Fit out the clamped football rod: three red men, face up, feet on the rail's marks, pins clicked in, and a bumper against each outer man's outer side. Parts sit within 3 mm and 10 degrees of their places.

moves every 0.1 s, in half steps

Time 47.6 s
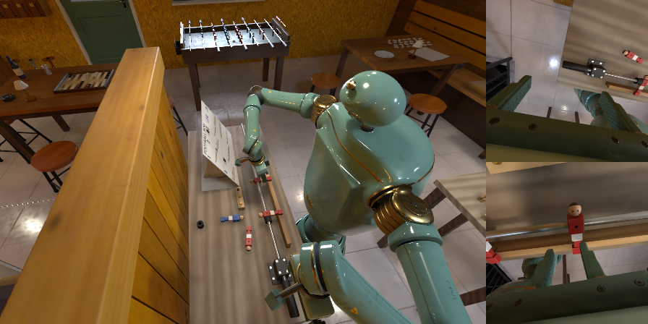C548 R521708409525597505470503595040e515639479 L530651277500600500484500599110e586626241

R471496403487446509500
R467500383484436512500
R463502373484430512500
R462502371485426513500
R462500371488426513500
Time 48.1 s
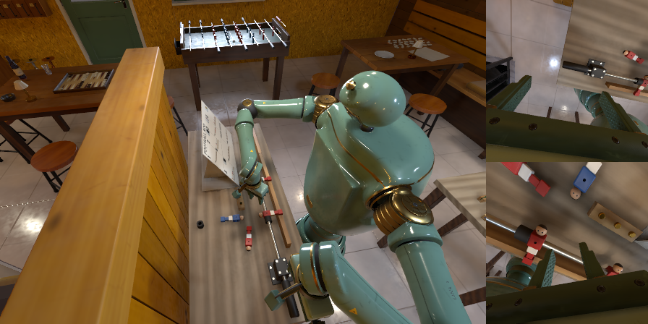C548 R511708376512599504418507557040e504637448 L530652277500600500484500599110e586626241

R463502373488428513500
R466506386491434514500
R472512405494444511500
R479532431495460510500
R487552458495476507500
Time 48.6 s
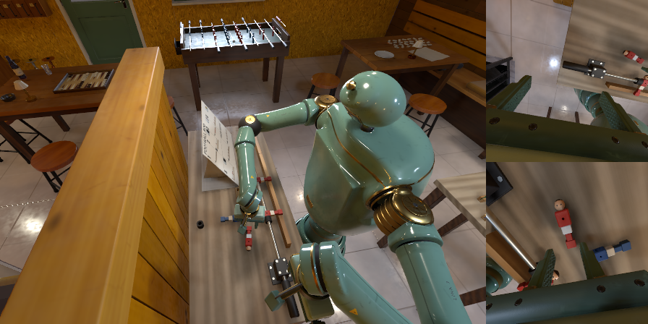C548 R503714350501600502400501509040e505637420 L530652277500600500484500599110e586626241

R491548481497488503500
R496536495
R498518501
hold
hold
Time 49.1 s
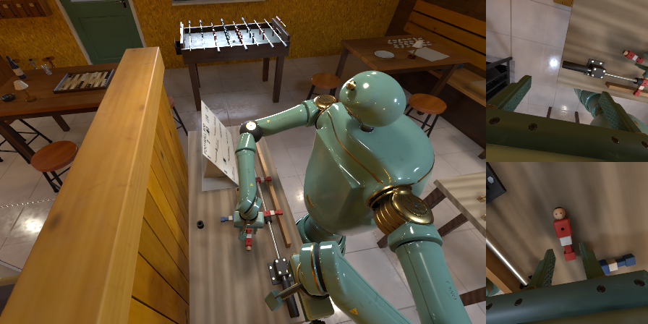C548 R502720349501600501400501505040e506642416 L530652277500600500484500599110e586626241

R501500502
hold
R501504502
R501512502498500501500
R501524502
R501534502
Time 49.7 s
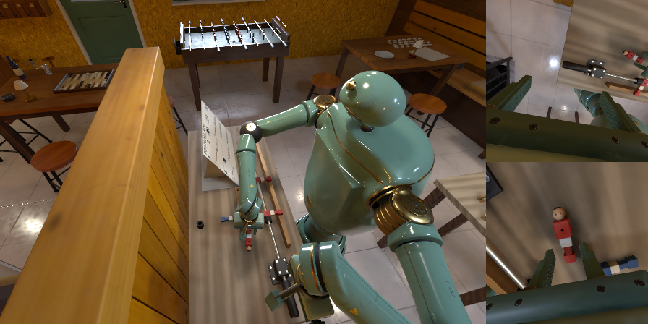C548 R502723349500600501400500505040e506644417 L530652277500600500484500599110e586626241

R503538500
R500536500
R500526500
R501516502
hold
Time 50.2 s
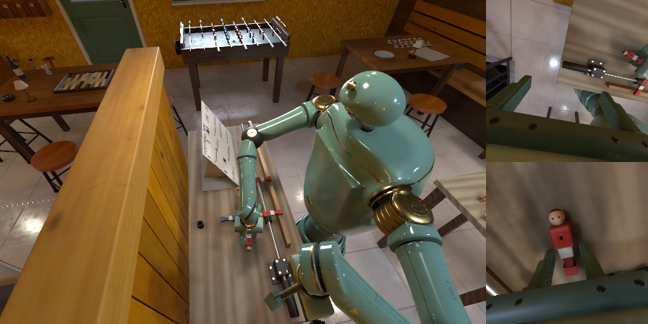C548 R503732349500600501400500505040e507649416 L530652277500600500484500599110e586626241

hold
hold
R500500500498500501460
hold
hold
